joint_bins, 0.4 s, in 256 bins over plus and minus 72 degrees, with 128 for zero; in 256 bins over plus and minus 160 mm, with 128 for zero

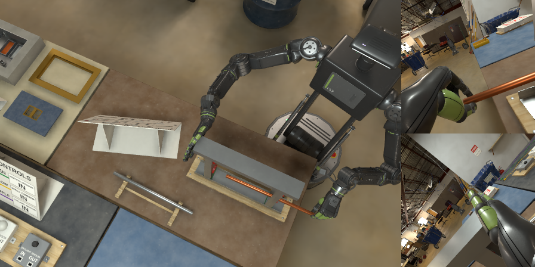R joints 57 45 -36 76 103 -27 49, 687 -241 356, 35 94 0, 94 -35 0, 30, tips 56 104 74, 27 144 97, 4 154 102, -17 145 97, -39 121 88. L joints 23 33 -23 119 5 -74 58, 550 229 123, 43 -13 -89, -86 -34 -37, 3, tips 15 -32 124, 16 -57 125, 7 -44 64, -10 -42 57, -21 -41 52. Torso joints 422. Base. Camera 1060 40 1710, -28 -25 -93, -66 75 0

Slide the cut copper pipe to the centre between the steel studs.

128 128 128 128 128 128 128 78 128 128 128 128 128 128 128 128 128 128 128 128 128 128 128 134 119 121 123 121 124 129 0 128 128 128 128 128 128 128 128 128 128 127 127 128 127 127 128 128 128 128
